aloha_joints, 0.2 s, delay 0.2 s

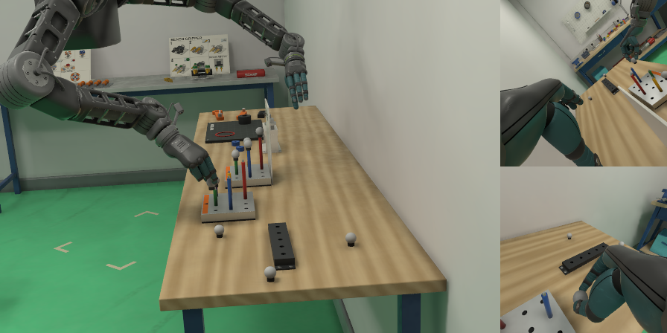R joints -31 56 -29 129 -25 -67 135, 325 -294 125, 39 26 -88, 55 -83 0, 7, tips 14 30 123, 16 60 125, 7 44 64, -10 42 56. L joints 86 30 -120 69 -7 43 71, 582 61 243, 7 -35 -93, 7 94 -34, 96, tips 15 12 123, 21 -106 124, 4 -106 125, -13 -107 122. Torso joints 552. Camera 398 -1870 585, 2 96 -27, 100 -3 -6
[1.502, 0.524, -2.101, 1.211, -0.118, 0.748, 1.242, 1.00, 0.015, 0.012, 0.123, 0.021, -0.106, 0.124, 0.004, -0.106, 0.125, -0.013, -0.107, 0.122, -0.534, 0.980, -0.510, 2.258, -0.432, -1.168, 2.350, 0.08, 0.014, 0.030, 0.123, 0.016, 0.060, 0.125, 0.007, 0.044, 0.064, -0.010, 0.042, 0.056, 0.552]

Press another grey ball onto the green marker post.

[1.503, 0.523, -2.101, 1.211, -0.118, 0.747, 1.242, 1.00, 0.015, 0.012, 0.123, 0.021, -0.106, 0.124, 0.004, -0.106, 0.125, -0.013, -0.107, 0.122, -0.409, 0.731, -0.666, 2.228, -0.557, -1.309, 2.235, 0.00, 0.019, 0.064, 0.108, 0.023, 0.027, 0.108, 0.007, 0.044, 0.063, -0.010, 0.042, 0.056, 0.551]
